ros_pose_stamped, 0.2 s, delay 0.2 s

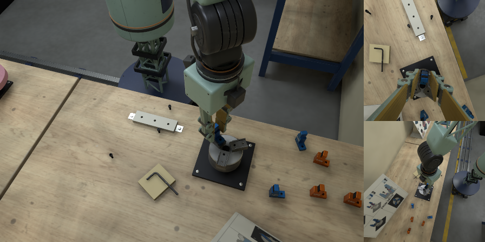R 504 -616 124, 0 0 -100, 50 87 0, 32. Camera 582 -992 778, -22 48 -85, 95 32 -6
pose: {position: {x: 0.5044, y: -0.6158, z: 0.1239}, orientation: {x: 0.259, y: 0.966, z: -0.001, w: 0.001}}
gripper: {position: 0.0317}

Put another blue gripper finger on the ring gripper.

pose: {position: {x: 0.5044, y: -0.6157, z: 0.1325}, orientation: {x: 0.259, y: 0.966, z: -0.001, w: 0.001}}
gripper: {position: 0.0265}
